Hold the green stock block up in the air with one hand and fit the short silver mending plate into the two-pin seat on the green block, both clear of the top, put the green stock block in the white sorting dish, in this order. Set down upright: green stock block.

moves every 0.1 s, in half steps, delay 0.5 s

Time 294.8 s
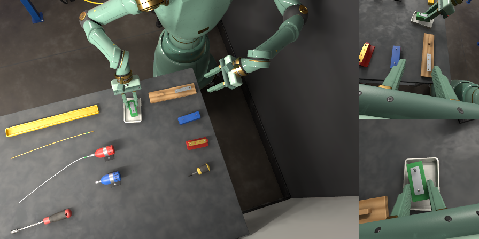C573 R459792350517581443404500472030e412767439 L536753363430570485480500598051e618729426

R500500500500500500510
R500500500500500500508
hold
hold
R499496503
R498488505
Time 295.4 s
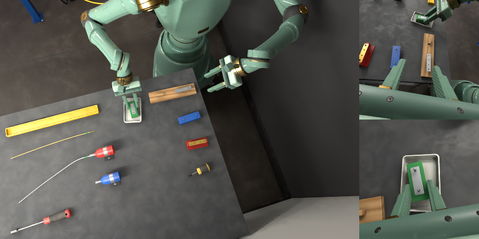C573 R459793350517581443404500472030e412768440 L536753363430570485480500598051e618729426

R499476510500498500503
R494460515497496499500
R487446517496494500510
R475436521494486497500
R466432521491480496507
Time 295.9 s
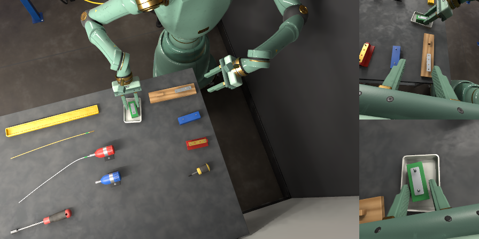C573 R459793350517581443404500472038e412768440 L536753363430570485480500598051e618729426

R465436520488478495500
R470446517489480497503
R476462511492486498500
R485476506495492498500
R493488504
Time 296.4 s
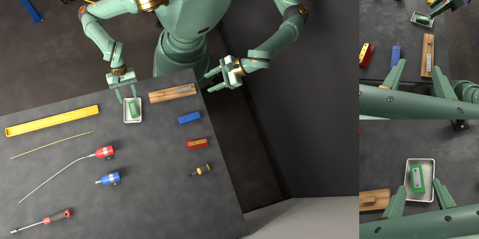C573 R454778355524578441407500463057e410764446 L536753363430569486480500598051e618729426

hold
hold
hold
R500500500
hold
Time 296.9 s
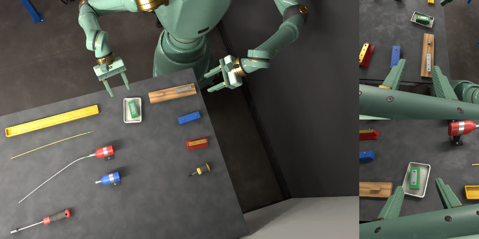C573 R449769357532573439412499453060e410763451 L536753363430569485480500598051e618729426

R499502498
hold
hold
hold
hold
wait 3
